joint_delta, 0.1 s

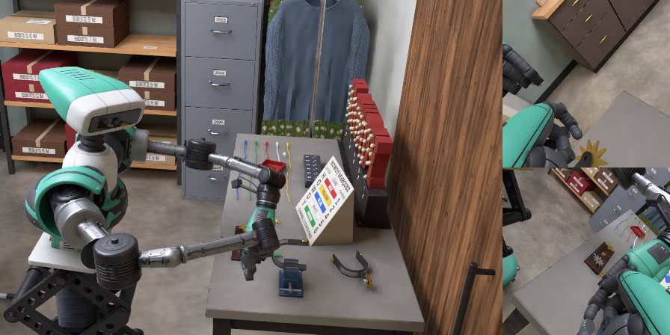R joints 105 63 -93 83 133 -86 -80, 490 -271 147, 0 7 -100, -18 98 7, 4, tips 18 33 106, 18 59 108, 7 45 64, -11 42 57, -22 41 52. L joints 89 7 -75 62 107 -76 -58, 512 -115 105, 2 -3 -100, 34 94 -2, 34, tips 15 -13 109, 15 -81 110, 6 -43 74, -10 -40 66, -21 -39 60. Torso joints 235. Base. Camera 438 -1522 1033, 4 91 -42, 100 -2 5

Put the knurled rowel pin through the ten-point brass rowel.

R500500500500500500500496t500502499i501495497m500500500r501500499l501499500 L512500509500504486508501t499500500i500500500m500500500r500499499l501500499 B500500500
